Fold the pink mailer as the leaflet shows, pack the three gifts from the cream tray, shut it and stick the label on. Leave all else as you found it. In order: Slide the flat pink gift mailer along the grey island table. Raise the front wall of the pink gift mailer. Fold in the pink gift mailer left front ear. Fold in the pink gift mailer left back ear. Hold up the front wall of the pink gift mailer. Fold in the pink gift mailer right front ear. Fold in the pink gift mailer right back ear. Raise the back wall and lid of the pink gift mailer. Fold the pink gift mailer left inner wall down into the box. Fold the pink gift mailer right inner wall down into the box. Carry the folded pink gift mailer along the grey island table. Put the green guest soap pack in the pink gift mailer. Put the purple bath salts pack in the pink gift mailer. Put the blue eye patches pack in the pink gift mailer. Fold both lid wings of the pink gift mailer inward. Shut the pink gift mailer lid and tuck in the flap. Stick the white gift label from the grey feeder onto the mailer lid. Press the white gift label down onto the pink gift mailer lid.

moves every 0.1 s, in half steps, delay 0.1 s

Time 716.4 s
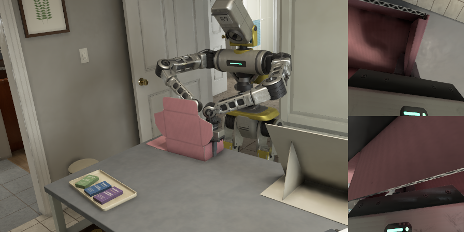C518 R491675652451582472550501414002e481589714 L532677621500600500574500433010e599599607

hold
hold
R500500500500500500500
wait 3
R498500499500500500516 L499506502500500500490
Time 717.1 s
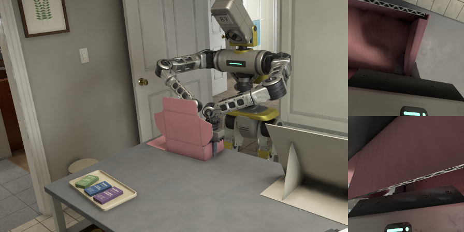C518 R491675652451583473550502414002e481588714 L532678621500600500574500433010e599600607

hold
hold
L500506500
R500494500497500501500
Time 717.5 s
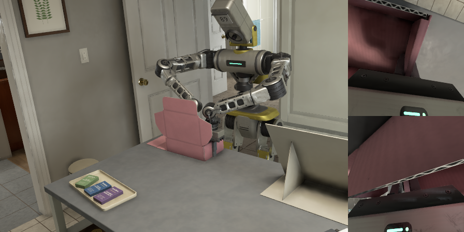C518 R491675652451583473550501414018e481588714 L532678621500600500575500434009e599600607

R503466502496502502500
R503438509499498497500
R499430519506486480500
R492438526513472463500e469436588
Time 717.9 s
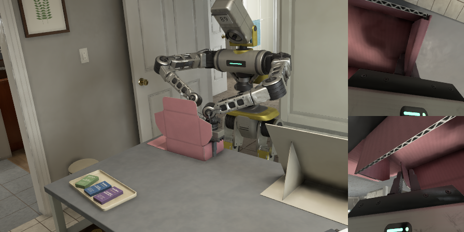C518 R491666654453584472552500415018e480584717 L532678621500600500575500433009e599600607

R487452530515464452500e475444594
R486462531516462448500e480470590
R474474538513466453482e483502583
R453492548505478465500e485518582
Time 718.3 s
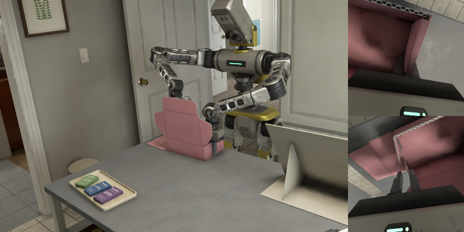C518 R488655661492596475570487430018e474574736 L532678621500600500575500433009e599600607

R435510560502490475500e489526580
R428518567502494479500e494530573
R425522568501496481500e498530564
R425524568500496483500e501526552
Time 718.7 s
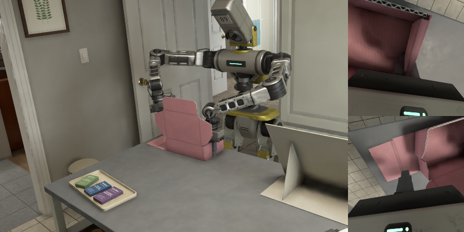C518 R475657674513596476572474435000e472579753 L532678621500600500575500433009e599600607

R429528565501496484500 L500504500503502502500
R435536560502496487500 L500502500505502506500
R446554548501498491500 L500500500509500508500
R460580533 L500498500509500511500
